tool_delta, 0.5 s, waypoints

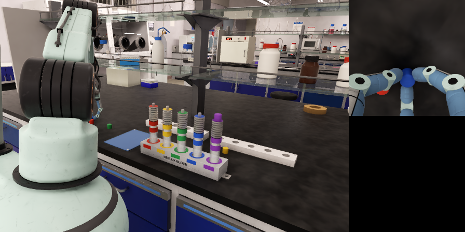R -391 364 1076, -1 100 0, 58 0 82, 15, tips 0 -15 146, 14 9 146, -13 8 145. Base. Camera 1205, 1 31 95, 100 -2 0

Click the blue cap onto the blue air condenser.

R498500486500500500485t500509495i488492493m509495495 B499500500
